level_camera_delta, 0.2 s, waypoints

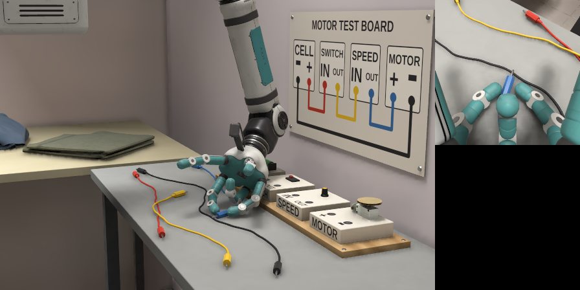R 10 365 1213, -39 55 -74, -32 68 67, 90, tips 0 -119 127, 111 -36 129, 11 15 147, 13 -17 93, -15 -5 145. Base. Camera 383, 0 20 98, 100 1 0

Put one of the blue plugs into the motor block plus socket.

R501503501499509500499t500500500i500500500m500500500r500500500l497500501 B500499500
